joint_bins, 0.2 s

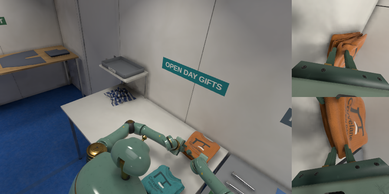R joints 117 32 -105 103 -147 63 -27, 680 -81 63, 69 23 -68, 69 6 72, 27. L joints 98 25 -81 104 66 -96 20, 666 51 70, 73 -10 -67, 68 8 73, 26. Torso joints 152. Base. Camera -56 -331 997, 55 62 -56, 77 -64 5

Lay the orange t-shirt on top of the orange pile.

129 126 129 125 130 130 127 64 129 127 129 125 129 129 126 64 128 128 128 128
